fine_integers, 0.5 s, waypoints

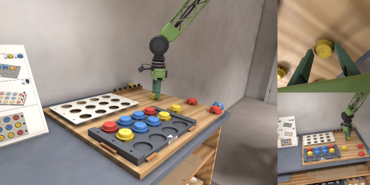R 1009 -89 38, 0 0 -100, 22 -97 0, 54. Base. Camera 1021 793 301, 8 -96 -28, -99 -10 5
100883,-8912,3797,-31202,-3547,2,5432,0,0,0

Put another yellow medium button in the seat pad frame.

100890,-8904,3863,-31202,-3546,4,2732,4,3,1
